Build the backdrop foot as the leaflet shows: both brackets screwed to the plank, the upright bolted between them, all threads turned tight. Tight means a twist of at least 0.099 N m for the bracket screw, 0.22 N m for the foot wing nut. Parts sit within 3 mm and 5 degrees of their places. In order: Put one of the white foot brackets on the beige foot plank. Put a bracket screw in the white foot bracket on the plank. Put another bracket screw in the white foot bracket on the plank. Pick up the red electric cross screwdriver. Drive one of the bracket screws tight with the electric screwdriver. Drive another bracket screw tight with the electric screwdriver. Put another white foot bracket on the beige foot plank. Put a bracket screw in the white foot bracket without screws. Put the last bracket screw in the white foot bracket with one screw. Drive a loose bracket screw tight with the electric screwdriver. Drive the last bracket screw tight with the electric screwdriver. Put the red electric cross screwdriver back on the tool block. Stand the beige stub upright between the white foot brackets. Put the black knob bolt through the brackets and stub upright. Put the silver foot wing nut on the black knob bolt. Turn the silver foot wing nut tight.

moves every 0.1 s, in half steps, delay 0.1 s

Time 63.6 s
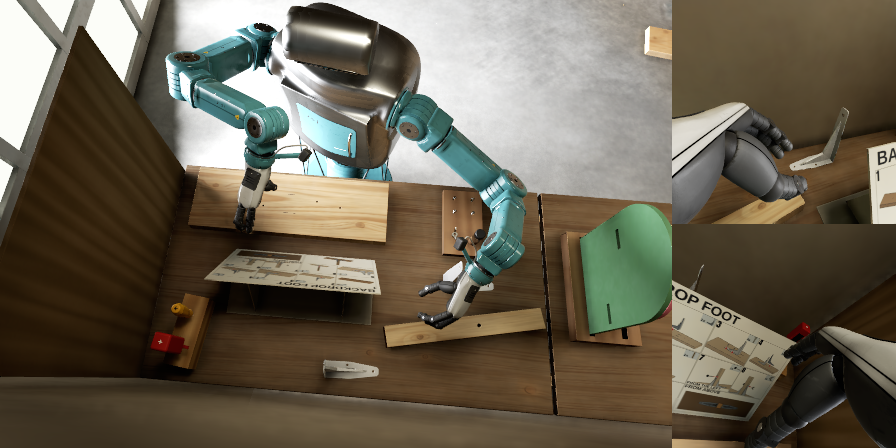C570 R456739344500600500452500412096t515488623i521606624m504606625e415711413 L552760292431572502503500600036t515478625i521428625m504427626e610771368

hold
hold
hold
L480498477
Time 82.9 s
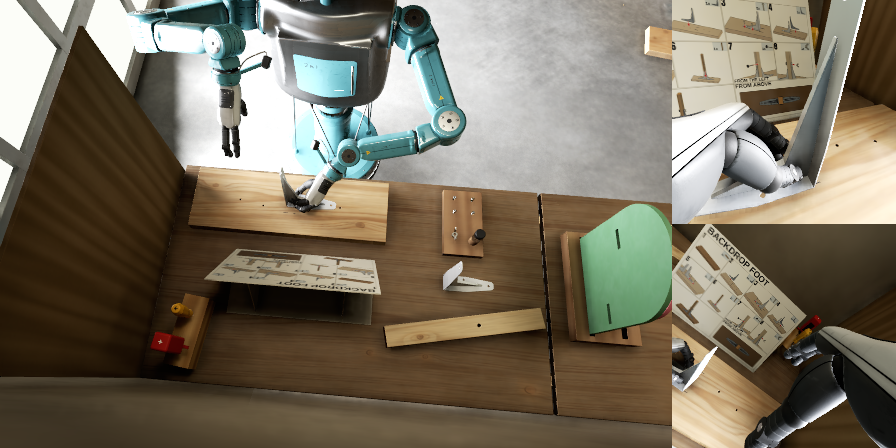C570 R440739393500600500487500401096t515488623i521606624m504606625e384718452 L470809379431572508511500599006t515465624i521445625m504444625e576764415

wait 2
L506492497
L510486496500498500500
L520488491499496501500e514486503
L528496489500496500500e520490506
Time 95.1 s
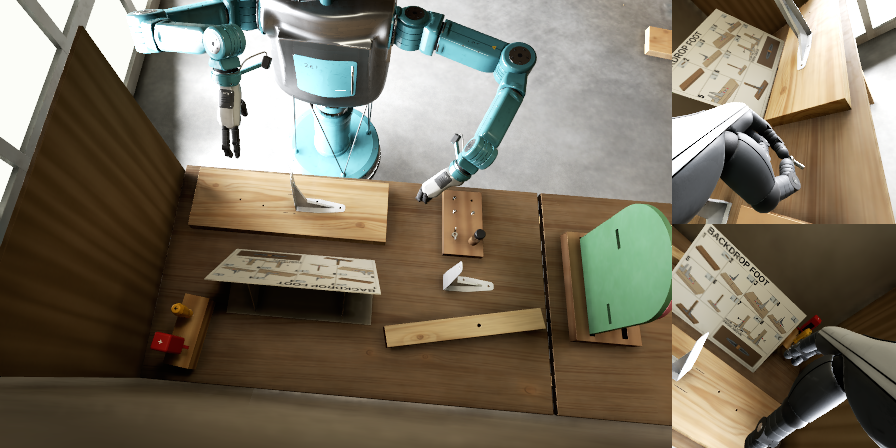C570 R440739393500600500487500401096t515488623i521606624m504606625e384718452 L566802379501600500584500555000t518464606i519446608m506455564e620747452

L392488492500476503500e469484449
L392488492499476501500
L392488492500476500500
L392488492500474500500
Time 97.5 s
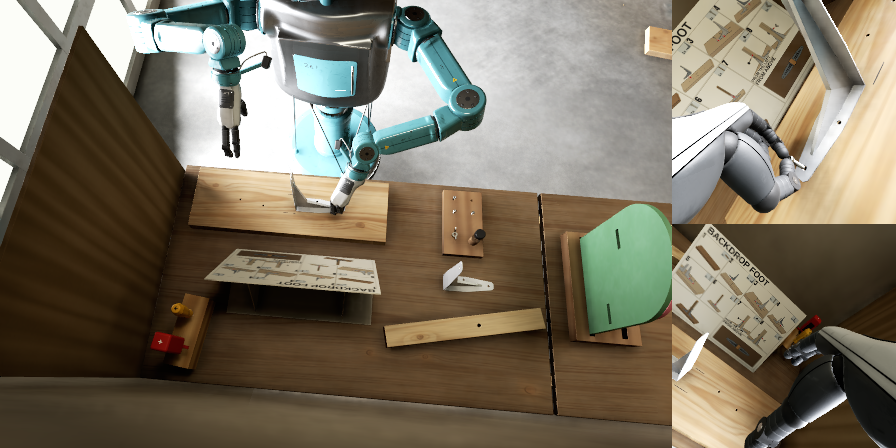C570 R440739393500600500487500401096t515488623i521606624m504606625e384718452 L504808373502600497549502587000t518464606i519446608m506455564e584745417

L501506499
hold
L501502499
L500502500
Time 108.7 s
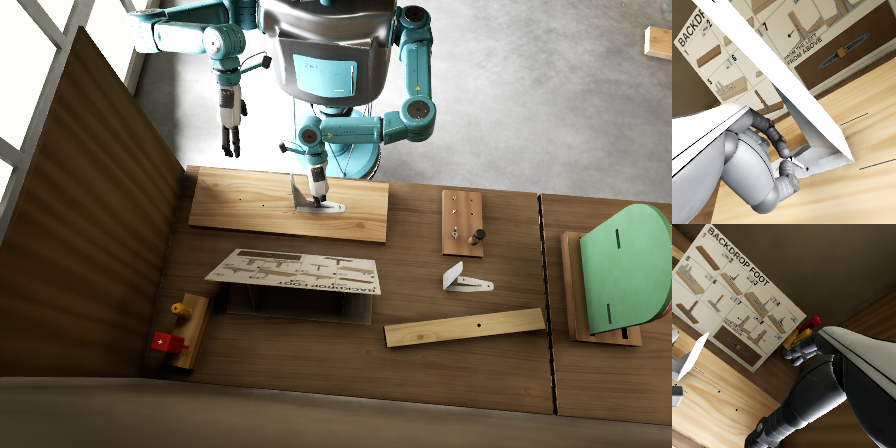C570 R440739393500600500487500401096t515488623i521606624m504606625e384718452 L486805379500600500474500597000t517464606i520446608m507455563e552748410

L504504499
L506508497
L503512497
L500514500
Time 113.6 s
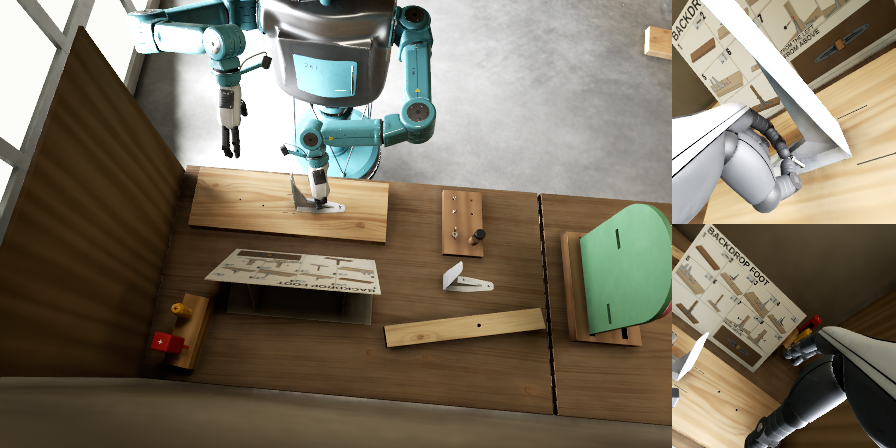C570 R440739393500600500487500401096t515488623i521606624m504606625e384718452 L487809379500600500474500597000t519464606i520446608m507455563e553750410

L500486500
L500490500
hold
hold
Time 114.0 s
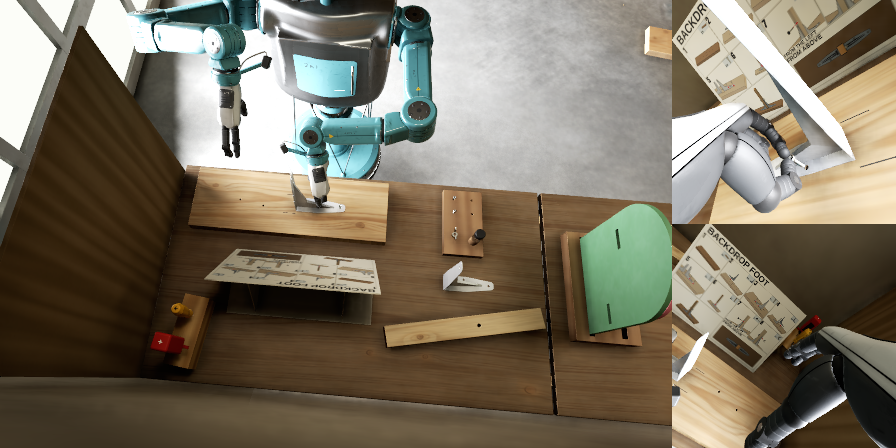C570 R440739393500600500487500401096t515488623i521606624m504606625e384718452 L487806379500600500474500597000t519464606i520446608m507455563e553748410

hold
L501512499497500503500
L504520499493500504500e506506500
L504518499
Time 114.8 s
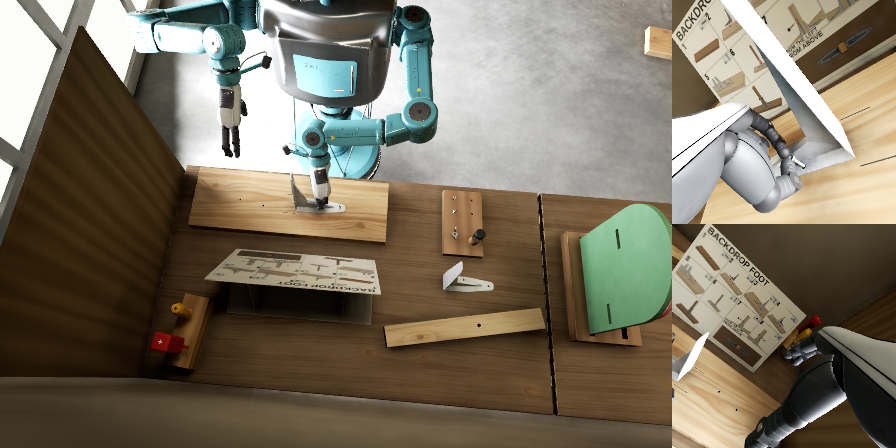C570 R440739393500600500487500401096t515488623i521606624m504606625e384718452 L488810378498600497474503596000t519464606i520446608m507455563e554749410

L500504500
hold
L499504501
L499506501
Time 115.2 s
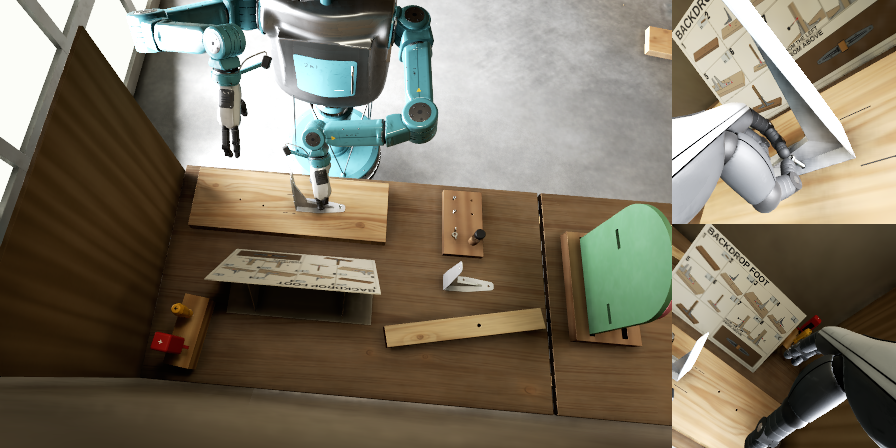C570 R440739393500600500487500401096t515488623i521606624m504606625e384718452 L488810378498600497474503596000t519464606i520446608m507455563e554750410

L500508500
hold
L501508501
hold
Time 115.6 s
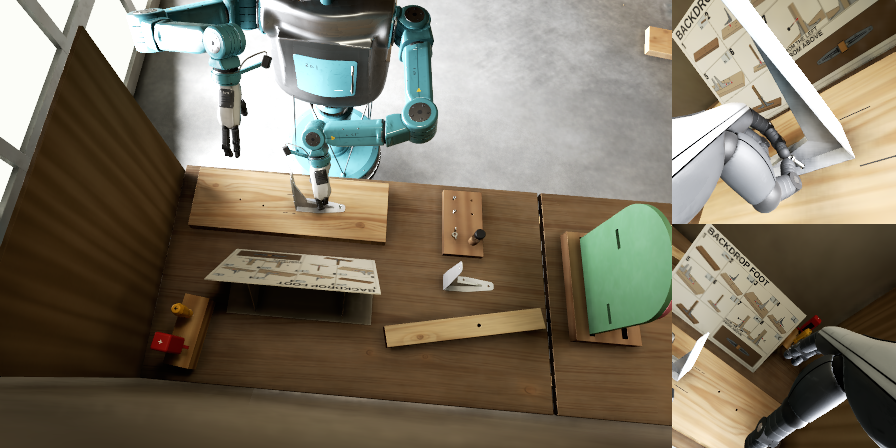C570 R440739393500600500487500401096t515488623i521606624m504606625e384718452 L488810379498600496474503596000t519464606i520446608m507455563e554750410

hold
L500502500
L500496500
L500492500
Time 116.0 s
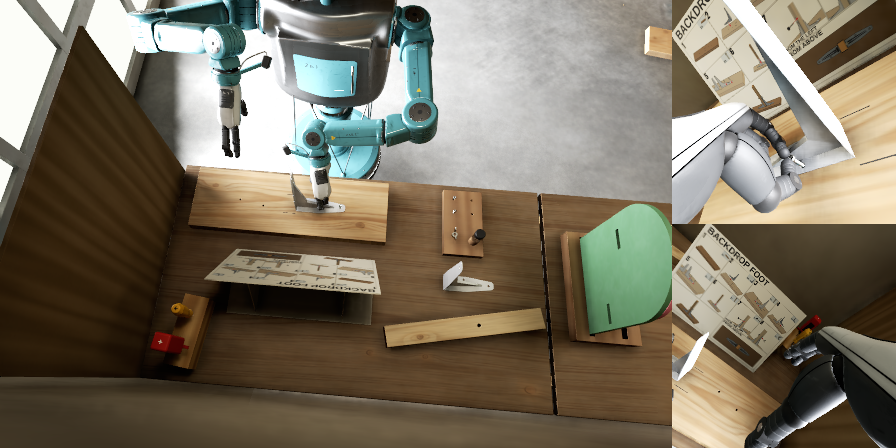C570 R440739393500600500487500401096t515488623i521606624m504606625e384718452 L488810379498600497474503596000t519464606i520446608m507455563e554750410

L500488500
L500486500
L500486500
hold
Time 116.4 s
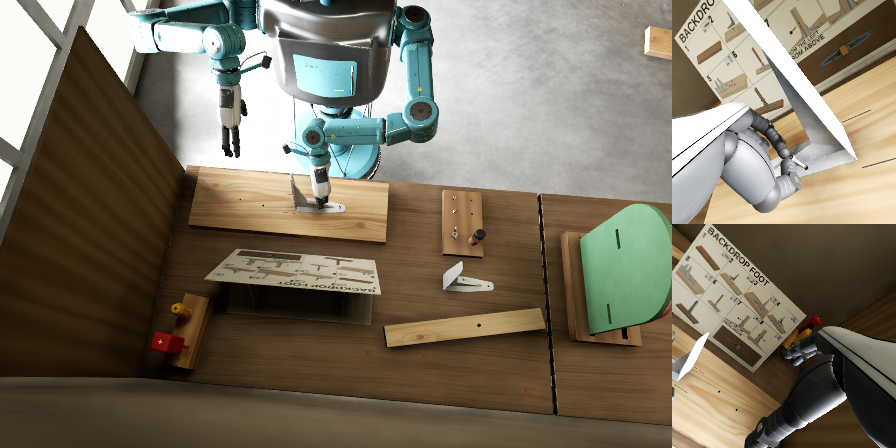C570 R440739393500600500487500401096t515488623i521606624m504606625e384718452 L488807379498600497474503597000t519464606i520446608m507455563e554749410

hold
L500500500
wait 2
L499508501
L497514503
L499512501
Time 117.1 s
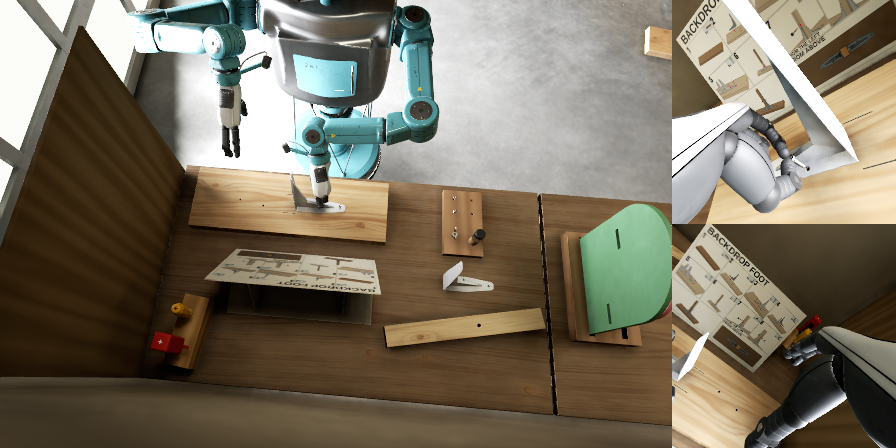C570 R440739393500600500487500401096t515488623i521606624m504606625e384718452 L488807379498600497474503597000t519464606i520446608m507455563e554749410

L501506499
L501504499
L501504499i500507495
hold
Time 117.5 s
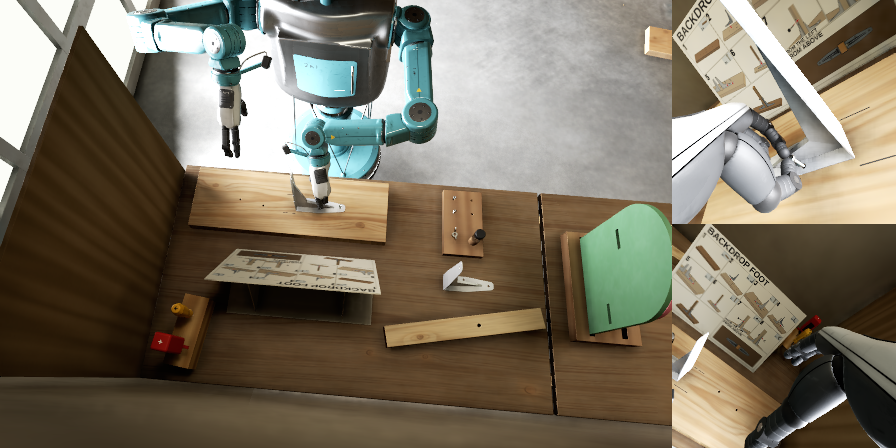C570 R440739393500600500487500401096t515488623i521606624m504606625e384718452 L488809379498600497474503597000t519464606i520446608m507455563e554750410

L500502500
hold
hold
L499502501
L499504501
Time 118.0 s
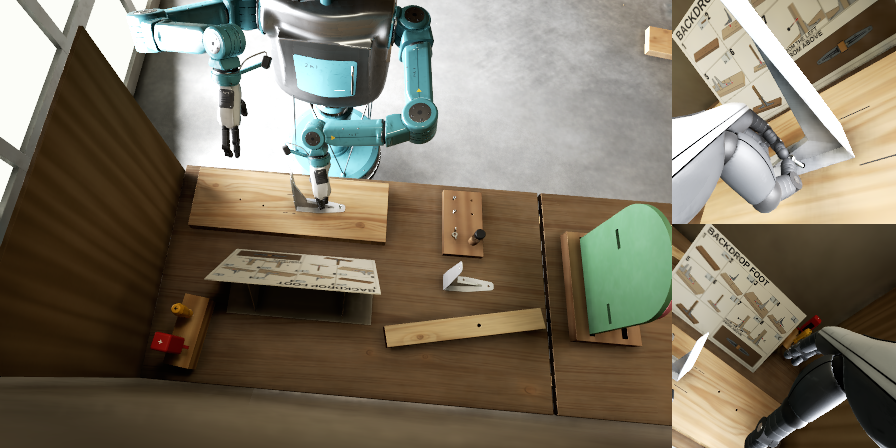C570 R440739393500600500487500401096t515488623i521606624m504606625e384718452 L488810379498600497474503596000t519464606i519447608m507455563e554750410

L500506500
L500506500
hold
hold
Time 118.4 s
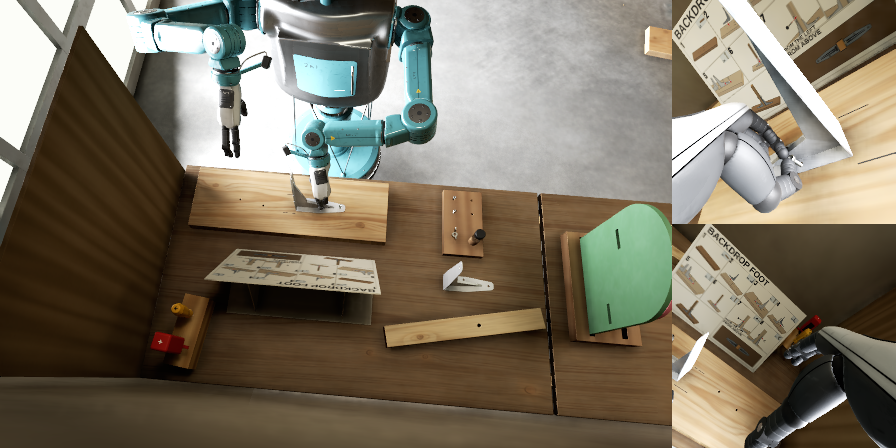C570 R440739393500600500487500401096t515488623i521606624m504606625e384718452 L487811379498600497474503596000t519464606i519447608m507455563e554751410

hold
Lt500497499i501503498
Lt500500499i500501500
Lt500501500i500499500
Lt500502500i500498500
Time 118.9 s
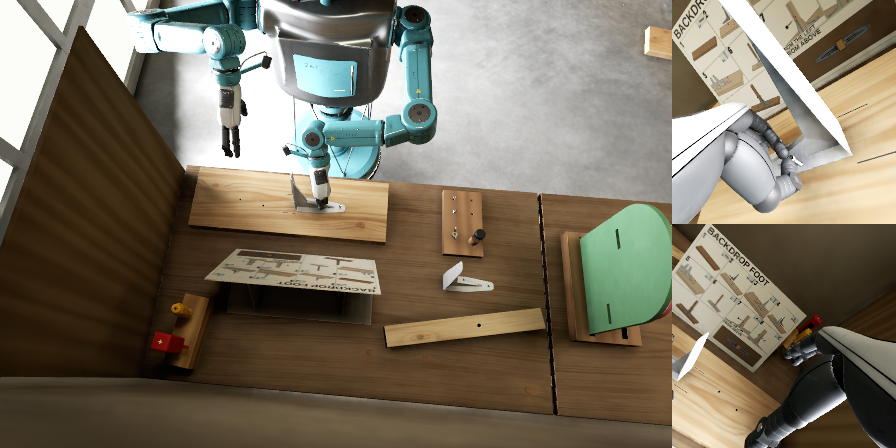C570 R440739393500600500487500401096t515488623i521606624m504606625e384718452 L487811379498600497474503597000t519465606i519447608m507455563e554751410

Lt500503500i499497500
Lt500504501i499493500m500501505
Lt499502500m500501506
Lm500500506
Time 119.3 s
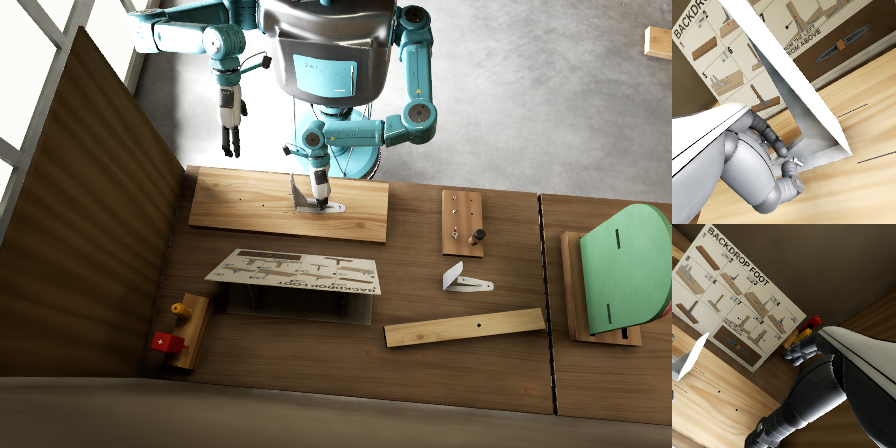C570 R440739393500600500487500401096t515488623i521606624m504606625e384718452 L487811379498600497474503597004t519468607i518442608m507456565e554751410

Li500498500m500500506
Lm499500505
Lm500500502
L500498500m500500502
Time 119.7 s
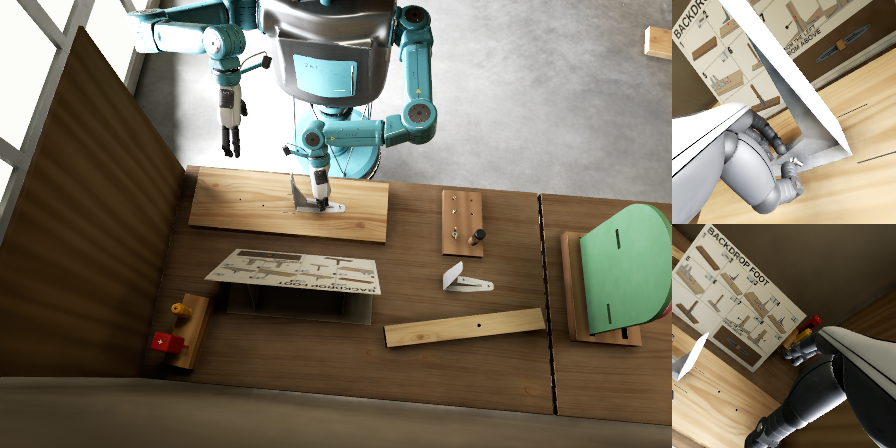C570 R440739393500600500487500401096t515488623i521606624m504606625e384718452 L487811379498600497474503597006t518468606i518438608m506457572e554751410

L500492500m500500502
L500484500
L500462500e503474500
L501434499e504458501
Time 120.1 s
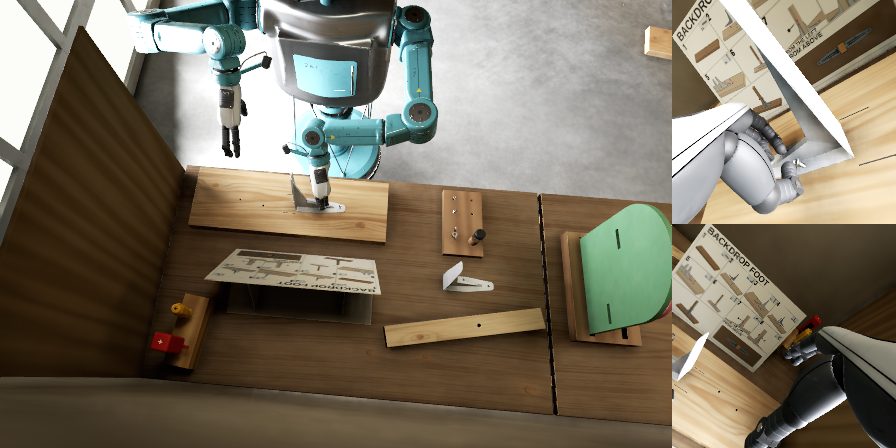C570 R440739393500600500487500401096t515488623i521606624m504606625e384718452 L487808379498600497474503597006t518468606i518438608m506457574e554750410

L500414500e506452503
L500404500e504450504
L500412500e503452506
L500432500
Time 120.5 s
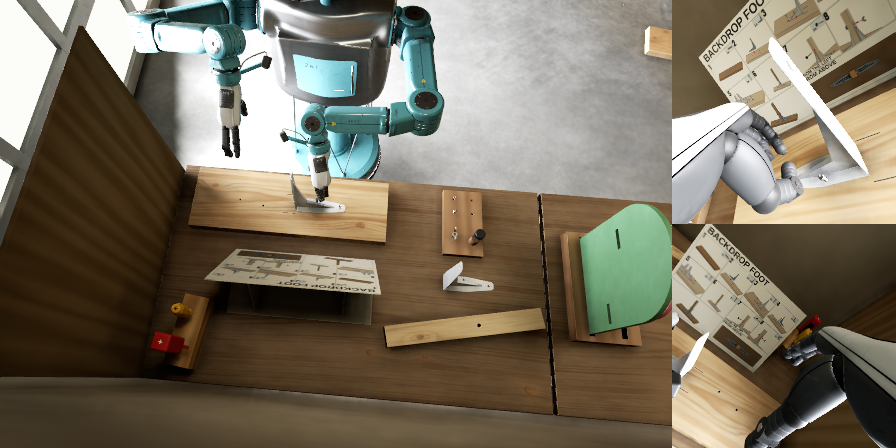C570 R440739393500600500487500401096t515488623i521606624m504606625e384718452 L488790379498600496474503597006t518468606i518438608m506457574e555740410

L500458500
L500482500
hold
hold
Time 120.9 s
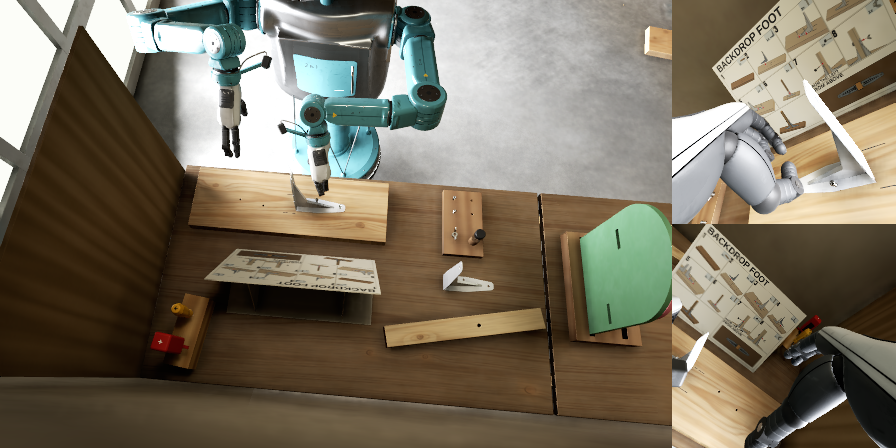C570 R440739393500600500487500401096t515488623i521606624m504606625e384718452 L488782379498600497474503597006t518468606i518438608m506457574e555735411

hold
R500496500 L500496500
R500484503e504504490 L500484500e497514500
R501468504e508500486 L499466501e497518503
R500454503e511490489 L500454503499498501500e494508509
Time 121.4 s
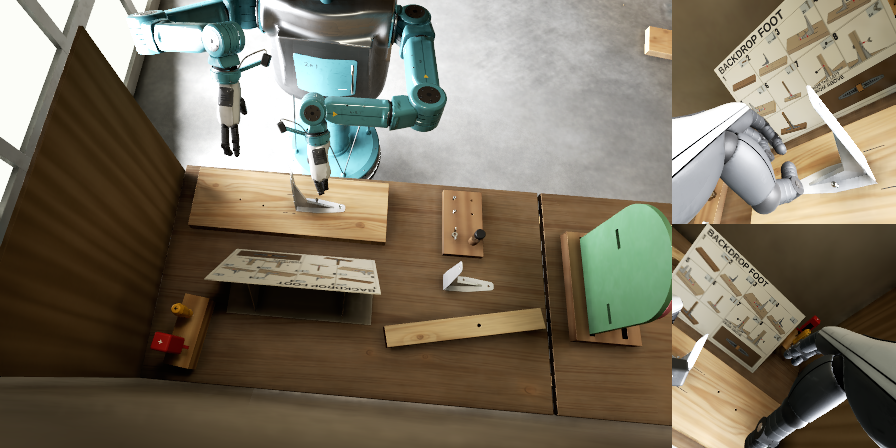C570 R440735394500600500487500401096t515488623i521606624m504606625e385718451 L487778379498600497474503597006t518468606i518438608m506457574e555737411

R500446503499500501500e516480490 L500448503e493498510
R500452500e514478494 L500454500e492492511
R501458499e511476497 L500458500e493488513
R501456499e511472500 L501456499e493482513
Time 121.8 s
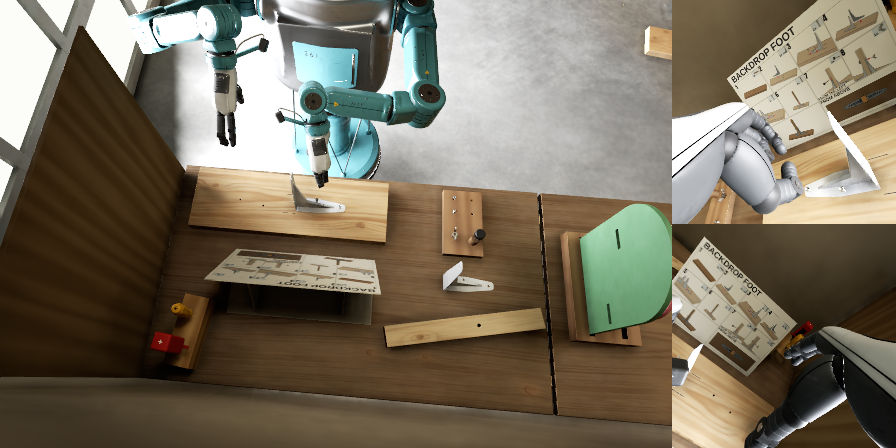C570 R440726394500600499487499401096t515488623i521606624m504606625e387715449 L487769379498600496473503596006t518468606i518438608m506457574e554736413

R500458500e511474500 L500460500e493482513
R500462500e510476499 L500462500e492484511
R499466499e510478499 L499464499e492486511
R499468499e510480499 L499468499e492488511
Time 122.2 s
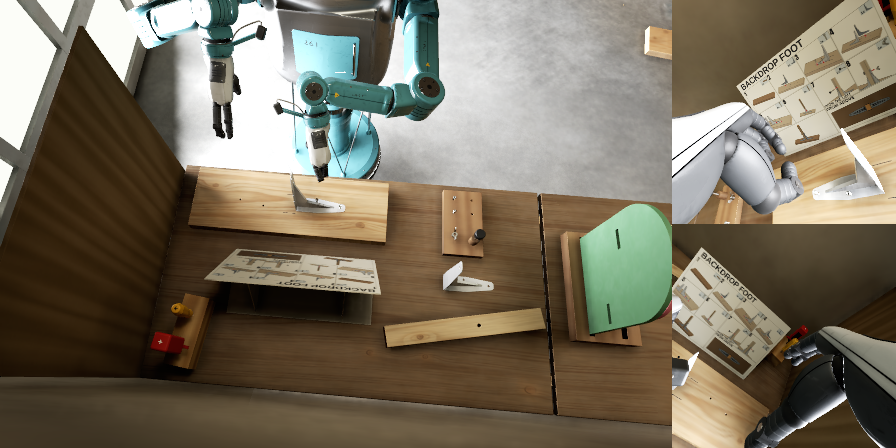C570 R440717394500600499487499401096t515488623i521606624m504606625e390709449 L488760379498600496473503596006t518468606i518438608m506457574e552732416

R500468497e511480497 L500468500e490492513
R500472497e511484497 L500472500e487498516
R500482497501500499500e511496494 L500484497e486510514
R500496497e508506494 L500498497501500499500e489516509
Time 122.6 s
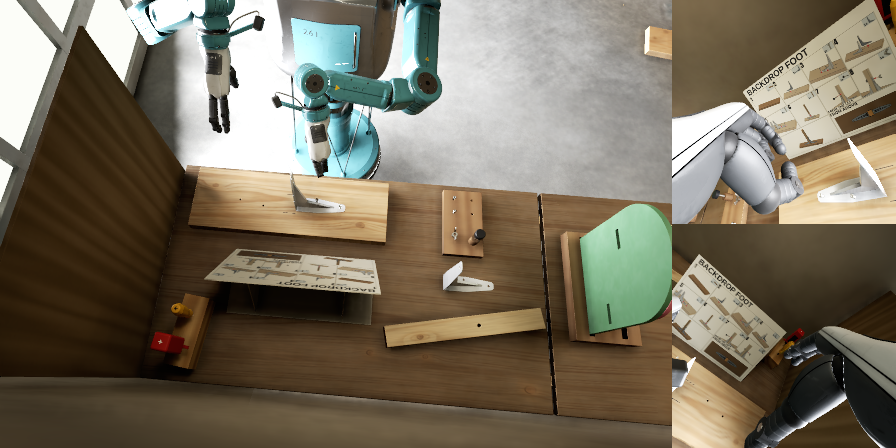C570 R440710393500600500487500401096t515488623i521606624m504606625e392705449 L487753379497600496473503596006t518468606i518438608m506457574e550730419

Re504508496 Le494512503
R500500500
hold
hold
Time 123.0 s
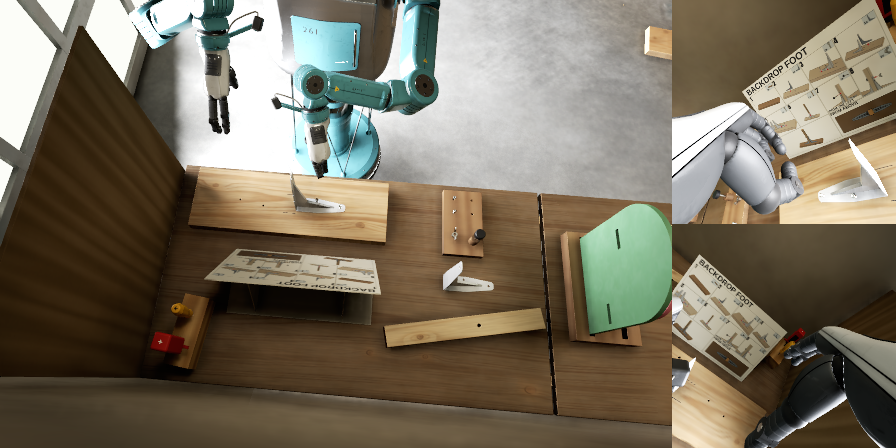C570 R440710393500600500487500401096t515488623i521606624m504606625e393706448 L487754379498600497473502596006t518468606i518438608m506457574e548733420

B502500503
B507500511
B515500525
B524500539
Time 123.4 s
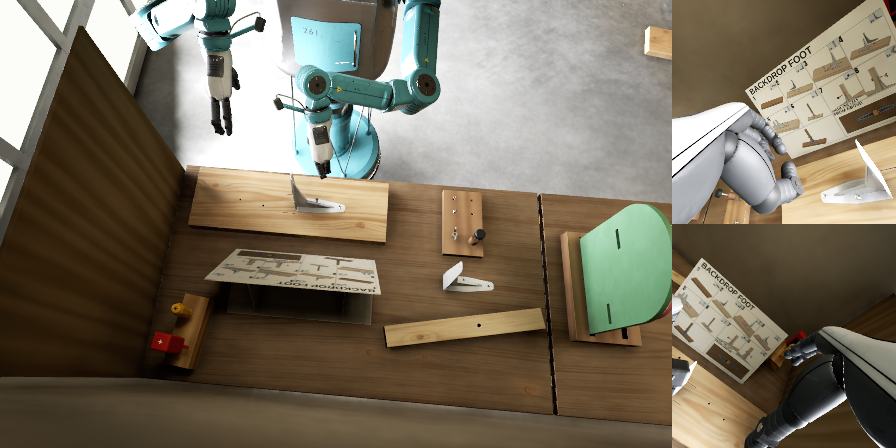C570 R442710390500600500489500401096t515488623i521606624m504606625e394706445 L490753377498600497471503596006t518468606i518438608m506457574e549732419

B532500550
B537501559
B541501566
B544501571
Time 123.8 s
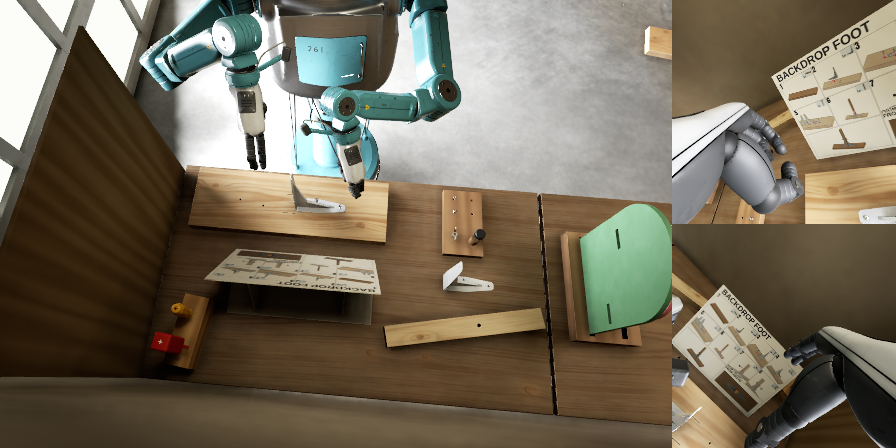C570 R462710368500600500506500400096t515488623i521606624m504606625e404706418 L512753363499600496456503590006t518468606i518438608m506457574e562732415

B545501573
B544502571
B542502567
B538501561
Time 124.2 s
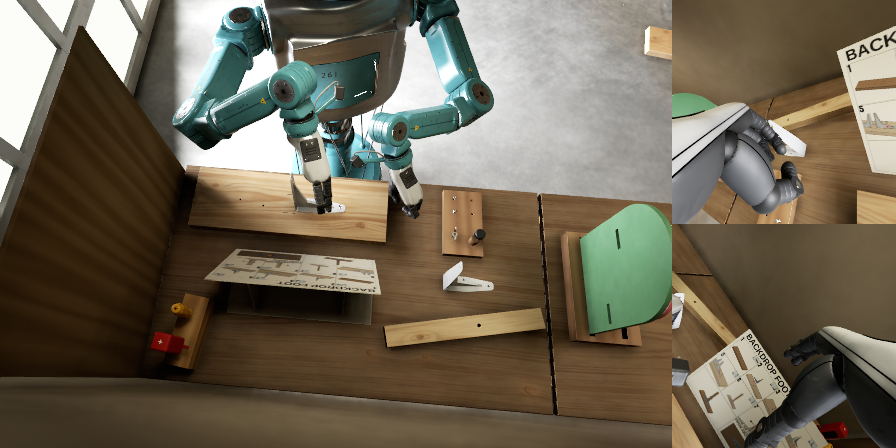C570 R499710342500600500530500405096t515488623i521606624m504606625e434706372 L548754349500600496435502576006t518468606i518438608m506457574e586732412

B532500552
B525500541
B517500529
B509500515
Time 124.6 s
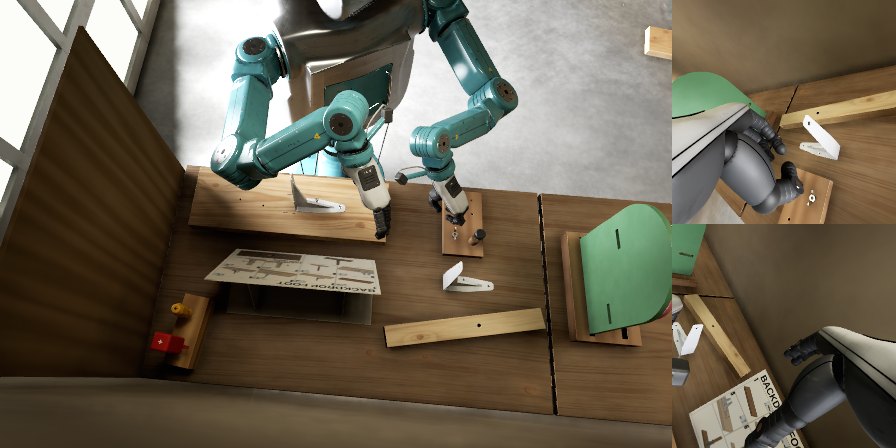C570 R520710333500600500542500409096t515488623i521606624m504606625e449706356 L568754346500600496426502567006t518468606i518438608m506457574e596732413

hold
hold
hold
hold
